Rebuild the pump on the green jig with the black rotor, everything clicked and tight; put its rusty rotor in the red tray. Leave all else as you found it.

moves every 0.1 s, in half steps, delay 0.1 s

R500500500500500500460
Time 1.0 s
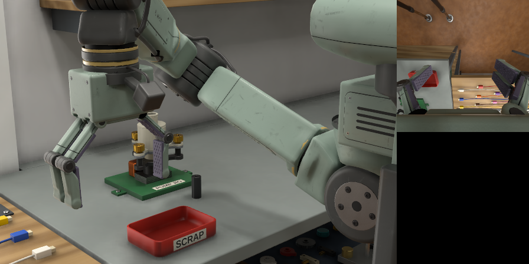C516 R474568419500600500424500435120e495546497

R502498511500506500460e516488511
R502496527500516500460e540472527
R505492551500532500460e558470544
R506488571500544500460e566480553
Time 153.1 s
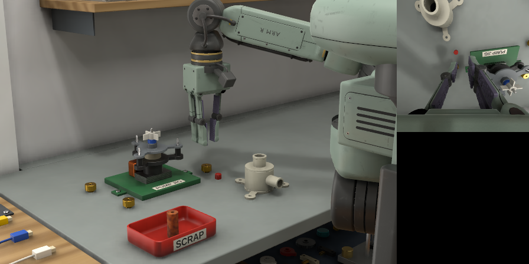C516 R503590551499600500418500443024e586551527

R522556505499484498500
R511540503500492500500
R507526500500496500500
R504518500
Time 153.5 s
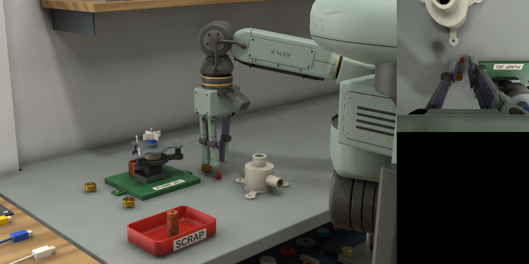C516 R507601552500600500424500435024e592558527

R500512500
R500508500
R500504500
hold
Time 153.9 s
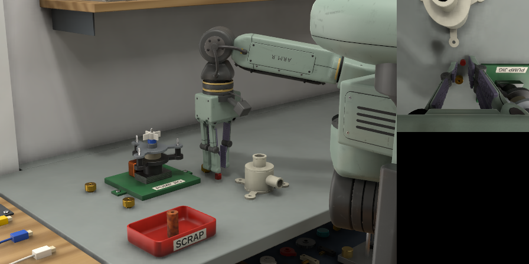C516 R508604552500600500425500434024e593559527

hold
R500510500
R500518500
R500520500
R500516500
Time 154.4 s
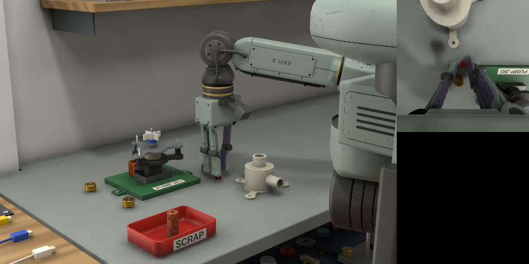C516 R508606552500600500424500434024e593561528

R500510500
R500508500
R500506500
hold
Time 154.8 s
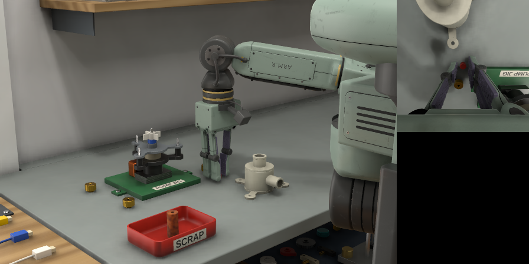C516 R508608552500600500425500434024e594562528

hold
R500500500500500500476
hold
hold
hold
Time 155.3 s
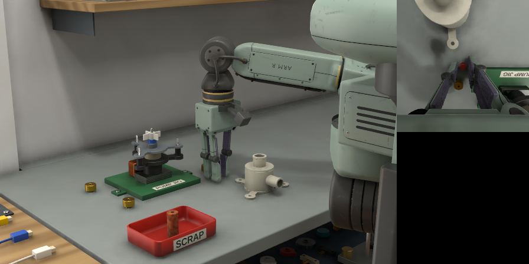C516 R508608552500600500425500434020e594562528

hold
hold
hold
hold
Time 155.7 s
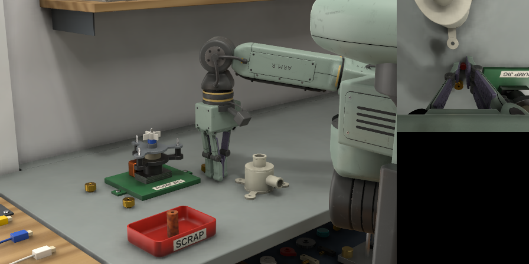C516 R508608552500600500425500434012e594562528

hold
hold
R500478500
R494454499
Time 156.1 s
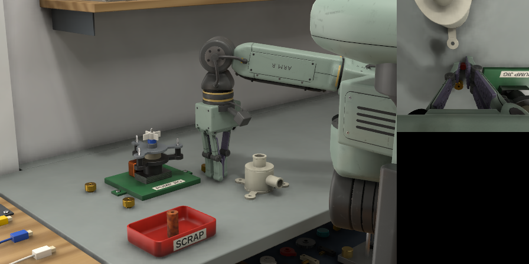C516 R508608552500600500424500434011e594562528

R479426496
R463412493
R453408492
R449416489
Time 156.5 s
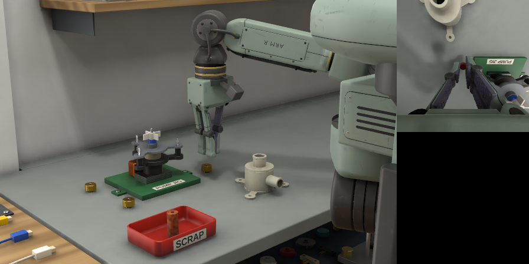C516 R503593551500600500425500434011e589555528

R442432489
R433446487
R420456484
R411460482
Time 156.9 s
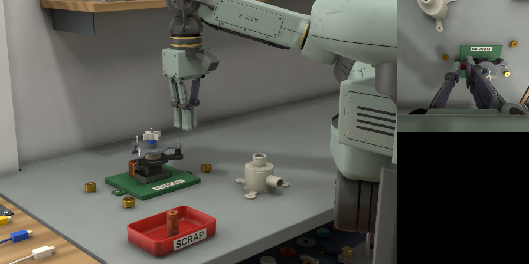C516 R488578548500600499425500434011e571546528

R420474484
R436492488
R464510494
R482518497
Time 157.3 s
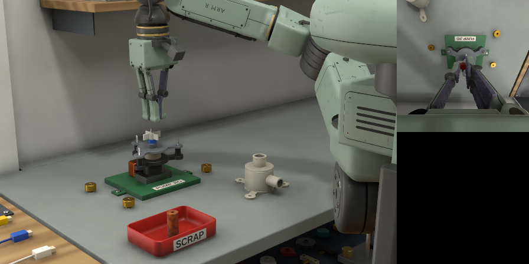C516 R475575546501600500425500434011e559543528

R494518499
R497512499
R500508500
R503506501
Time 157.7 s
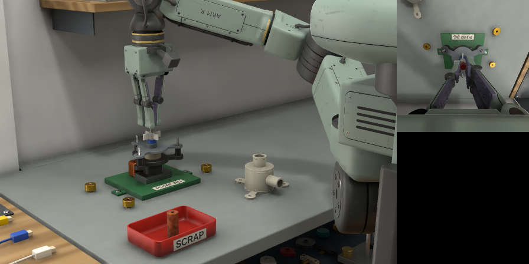C516 R474578545500600500424500434011e558545529

hold
R500502500
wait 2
R500504500
R500506500
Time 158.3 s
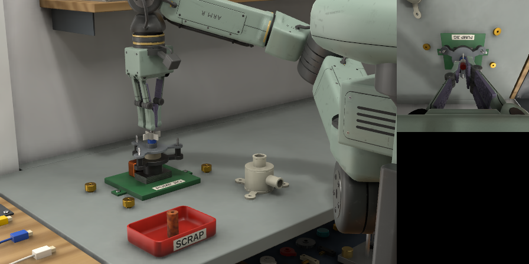C516 R474579546500600500424500434011e558545529

R500510500
R500510500
R500510500
R500510500
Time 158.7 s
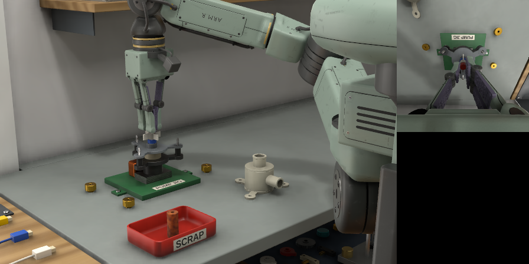C516 R474580546500600500425500434011e559546529

R500514500
R500518500
R498522501
R498524501
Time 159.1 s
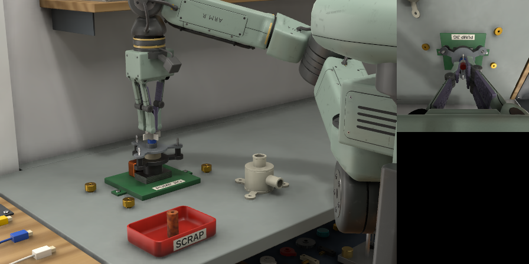C516 R474580545500600501424500434011e559546529

R498528501
R498528501
R498530501
hold
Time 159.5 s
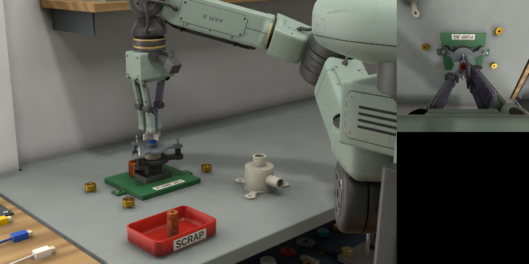C516 R474580546500600501424500434011e559546530

hold
R497520499
R497512499
R499504498
R499498498
R499496498
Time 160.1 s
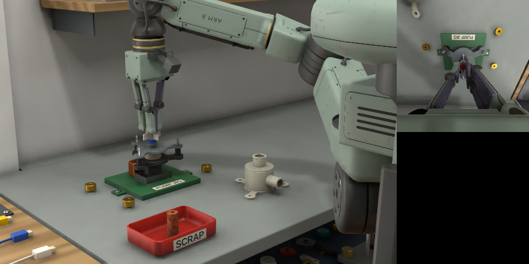C516 R474580546500600500424500435011e558546529

hold
hold
R500500500500500500500
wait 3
R500500500500500500512
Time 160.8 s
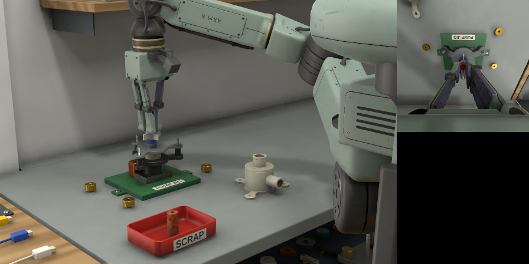C516 R474580546501600500424501435011e558546529

hold
hold
R500500500
R500492500
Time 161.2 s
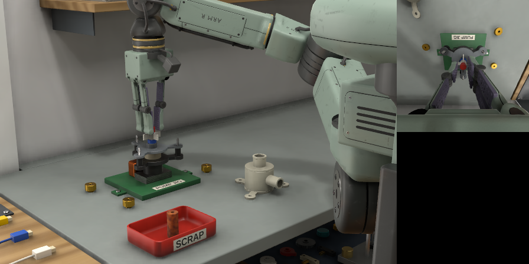C516 R474580546501600500424500435024e558546529

R500474500
R511462498499500503540
R537466491499500503540
R566482490500500500540
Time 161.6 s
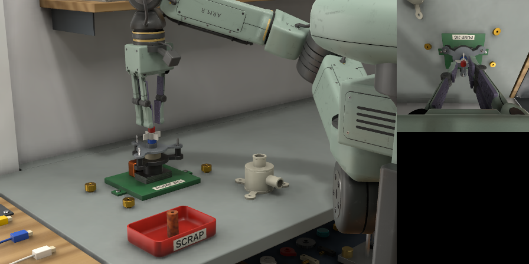C516 R475575545499600500424500435025e561544528

R588504486500500500540
R601518485499500498536
R606524482
R606526482
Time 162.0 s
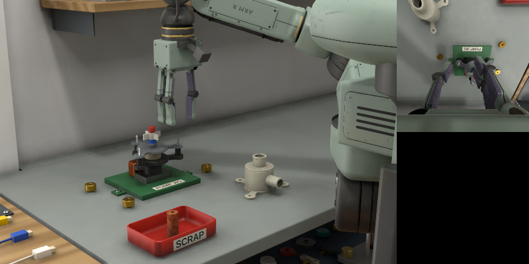C516 R491575543499600500424500435053e575545528

R606528482
R604526483e600524469
R598526484e600502452
R588528486e590494447
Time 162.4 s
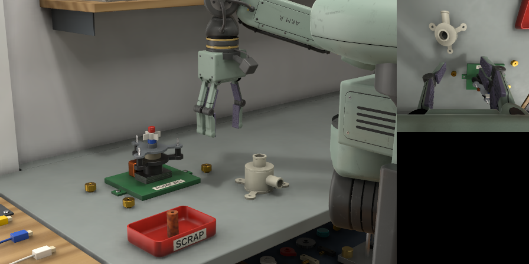C516 R512581539500600501424500435071e596550523

R566528490
R544528492
R524524497
R513518499
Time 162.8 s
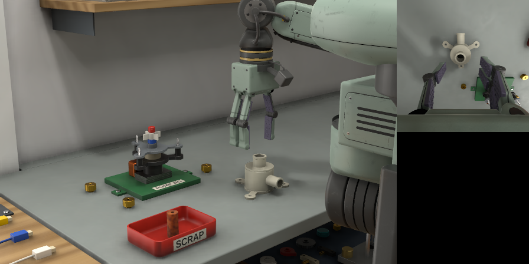C516 R526586537500600500424500435071e610551515

R504514500500500500500
R502510499
R500508500
hold
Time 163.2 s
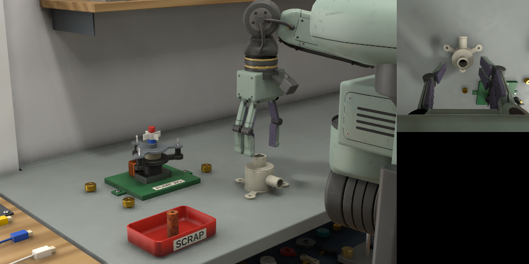C516 R528589536500600500424500435071e612553514

R500502500
hold
hold
R500518500
R500536500
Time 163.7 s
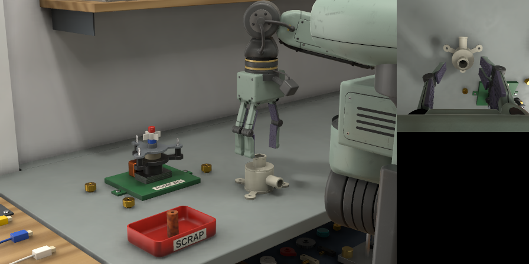C516 R528590536500600500424500435071e612554514

R500546500
R500544500
R500534500
R500524500
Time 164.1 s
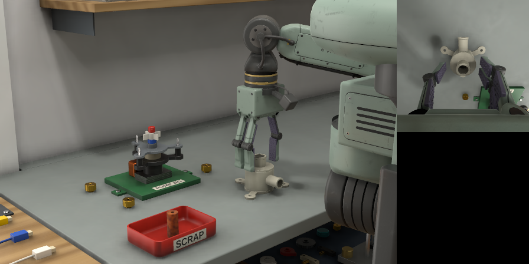C516 R528598536500600500424500435071e613558515

R500516500
R500512500
R500506500
R500504500
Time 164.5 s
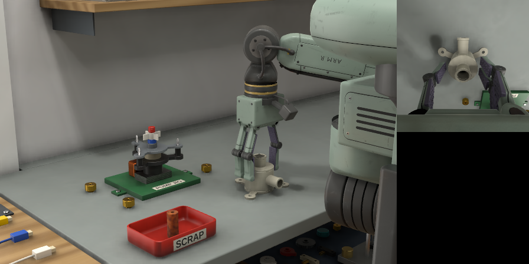C516 R528602536500600500424500435071e614560515

hold
R500500500500500500477
R500500500
hold
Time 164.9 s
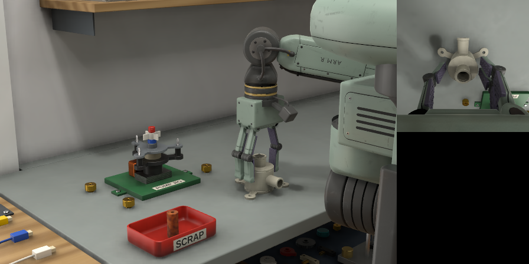C516 R528602536500600500424500435071e614560515

hold
hold
hold
hold
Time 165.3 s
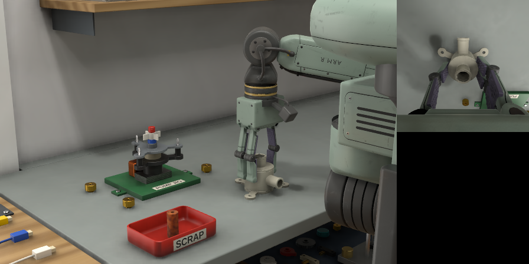C516 R528602536500600500424500435057e614560515

hold
hold
hold
R500478500500500500490
R497456499
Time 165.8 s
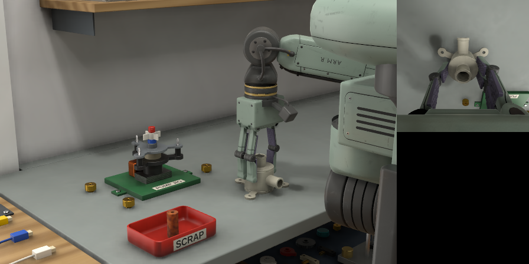C516 R528602536500600500424500435056e614560515

R479432504e473456505
R456422508
R430418513
R416426512
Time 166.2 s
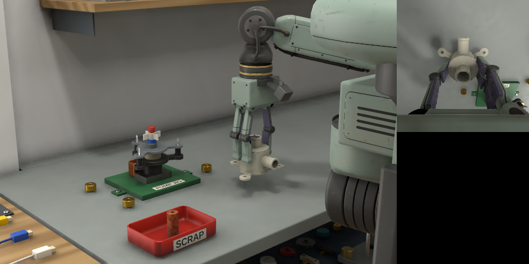C516 R524590537500600500424500435056e609553517

R408432515
R406436516
R403440518
R402444516
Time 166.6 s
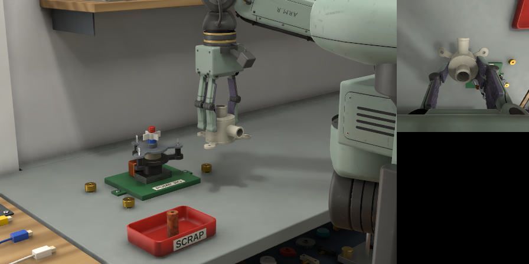C516 R506576540500600499424500435056e590543522

R397450516
R397458516
R405474517
R418490515e418490497
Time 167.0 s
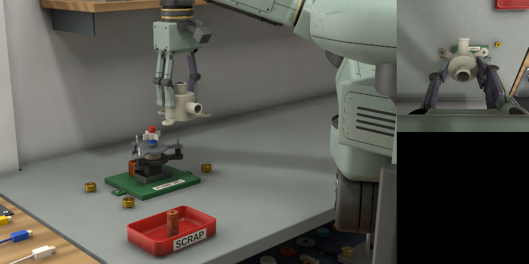C516 R486565543500600499424500435056e567537525

R450520510e458502500
R475544506
R495560503
R501558502
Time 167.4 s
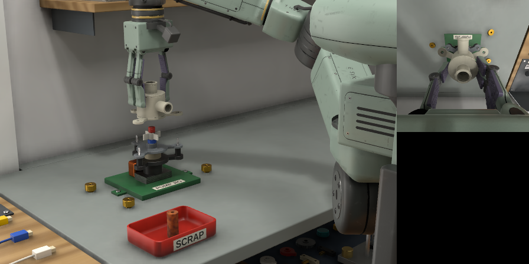C516 R474568545500600500424500435056e556537525

R501542502
R500530500
R500520500
R502514499
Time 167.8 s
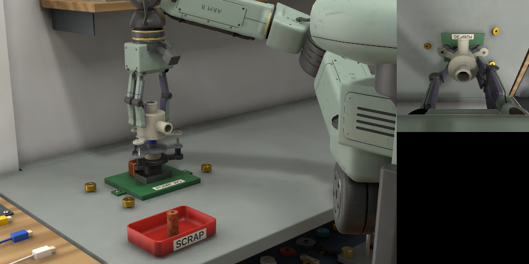C516 R474577546500600500424500435056e558541527

R501508502
R501504502
R500502500
hold
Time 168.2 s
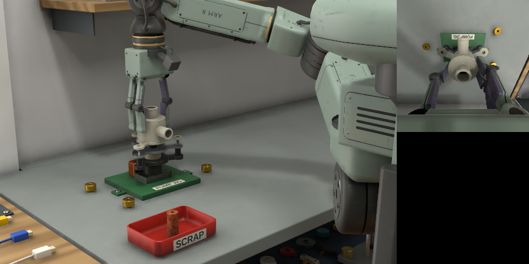C516 R474579546500600500424500435056e559543528

hold
hold
R500506500
R500512500
R500514500
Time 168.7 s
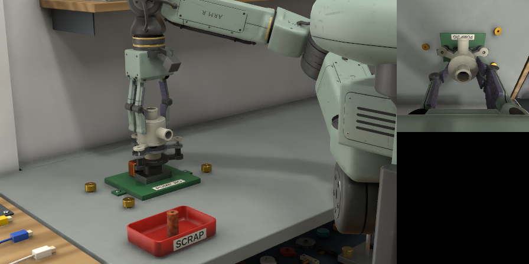C516 R474581546500600500424500435056e559543528

R500510500
R500506500
R500506500500500500515
hold
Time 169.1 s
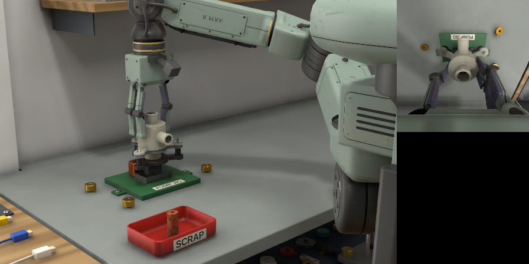C516 R474582546500600500424500435056e560544528

hold
hold
hold
hold
R500476500
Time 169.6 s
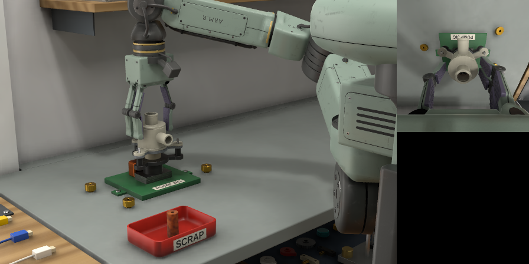C516 R474583546500600500424500435071e560544528

R500450500
R499422498
R496410498
R476428491501506502500
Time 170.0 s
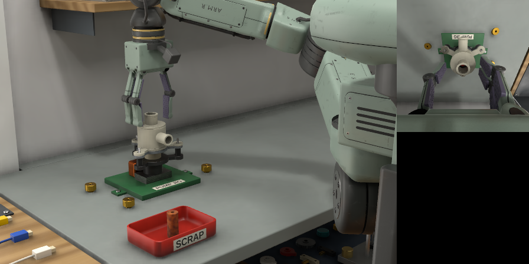C516 R474574546500600500424500435071e558540527

R450456484504514502460
R431490476505518504500
R425510473505518504500
R434528477505516504500
